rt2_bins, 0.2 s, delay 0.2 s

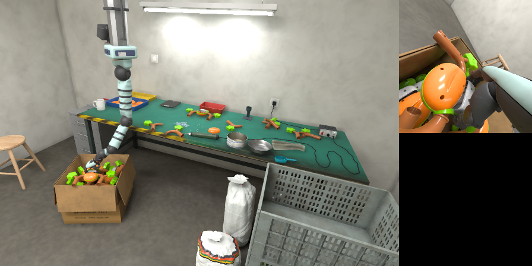R 64 309 417, 21 -12 -97, 55 84 1, 67, tips 15 7 124, 25 91 126, 5 87 125, -12 43 56, -28 40 51. Base. Camera -1609 592 1544, 69 -58 -44, -62 -78 5

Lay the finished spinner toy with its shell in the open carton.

0 131 127 125 128 128 131 117 128 128 128 128 128 128 128 128 128 128 128 128 128 128 128 128 128 128
